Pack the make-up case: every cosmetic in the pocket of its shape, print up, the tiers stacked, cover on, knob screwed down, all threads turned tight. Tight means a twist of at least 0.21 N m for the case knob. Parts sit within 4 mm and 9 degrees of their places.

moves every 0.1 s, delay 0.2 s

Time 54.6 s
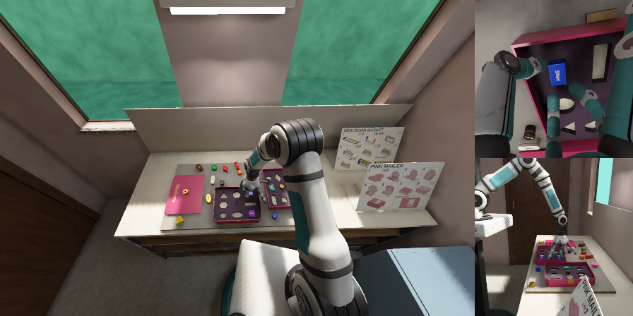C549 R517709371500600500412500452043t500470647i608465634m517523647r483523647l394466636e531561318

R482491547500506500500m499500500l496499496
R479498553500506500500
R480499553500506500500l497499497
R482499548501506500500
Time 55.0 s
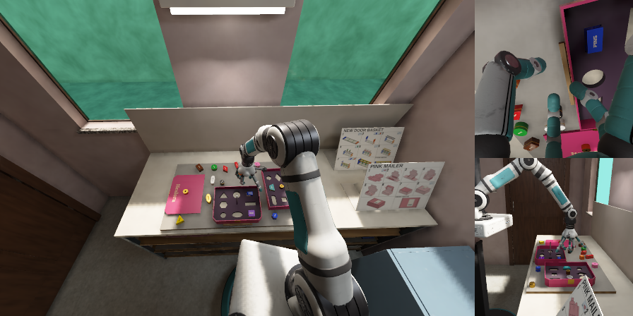C549 R510701389500600500409500459043t500471647i612464630m517524647r483524647l390464632e530563319

R485499540501506500500l497499497
R491498525l497499497
R496498512501501501500l497499497
R499498504
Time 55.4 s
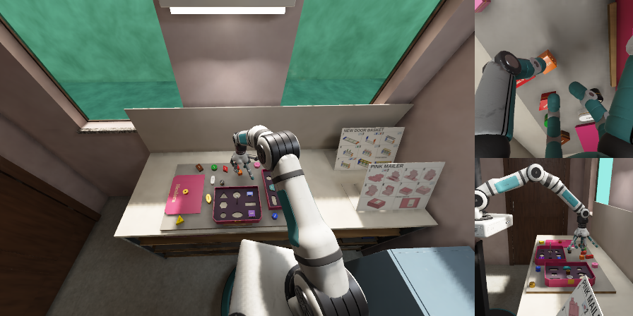C549 R502701409501600499406500467042t500471647i612464629m517524647r483524647l389464631e526580328

hold
hold
R500506499500501500500
R500514499
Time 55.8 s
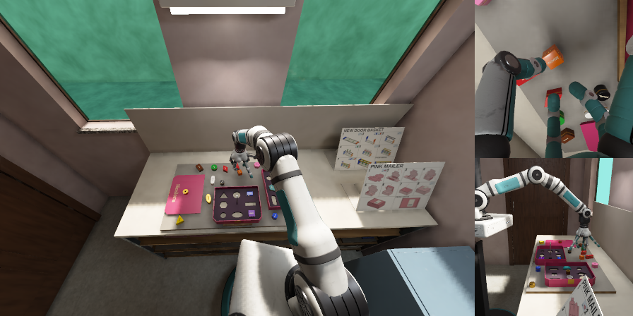C549 R502701411500600500405500468042t500471647i612464629m517524647r483524647l389464631e526581329

R501520499
R501521500
R501521499
R501519498
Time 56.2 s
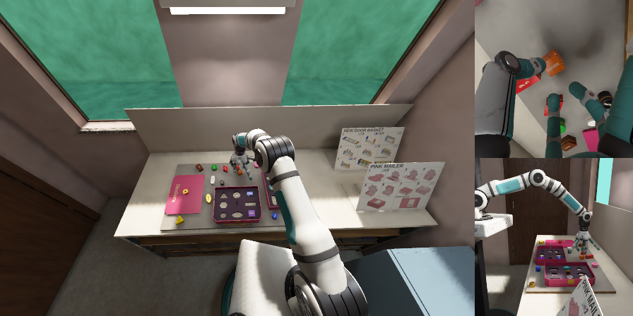C549 R502709411500600500405500468042t500471647i612464629m517524647r483524647l389464630e525587331

R500513499
R500508499
hold
R501500499
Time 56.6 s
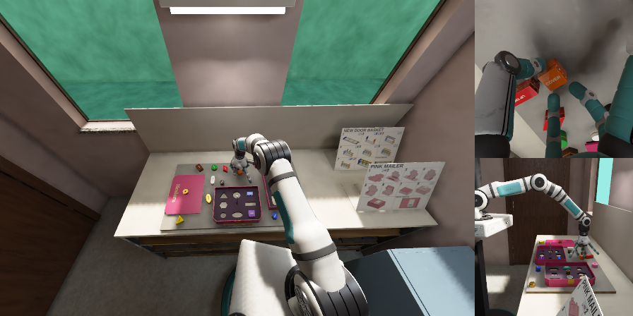C549 R501715411500600500405500468042t500471647i612464629m517524647r483524647l389464630e525591332

R501499499
hold
Rt500503500m499498500r501498500l499499499
Rt500506500m497495500r503495500
R501499499t500506500
Rt500506500m497495500r504495500l499500499
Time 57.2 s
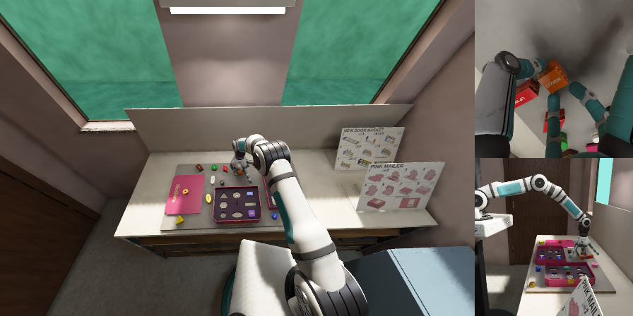C549 R502716411500600500405500468042t500471647i612464629m517524647r483524647l389464631e525592332

Rt500506499m497495499r504495499
Rt500502499m496495499r504495499
Rt500504498m498497498r502497498
Ri496501503l501500501
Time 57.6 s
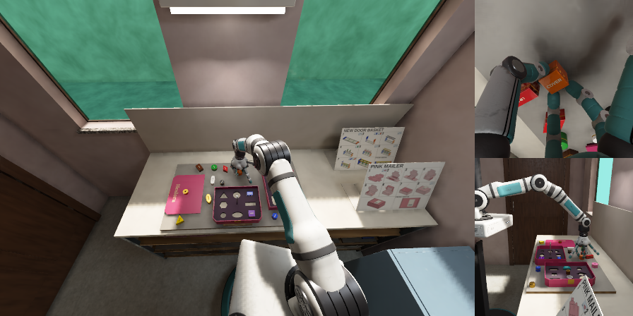C549 R502716411500600500405500468030t500478648i612464629m514519647r486519647l389464631e525592333

R501498498t500505498i495501504m499499499l502501501
R503488497l502501502
R507476494500501500500i497501503
R518467486500502500500i497501503m499498499r501497499l504501503
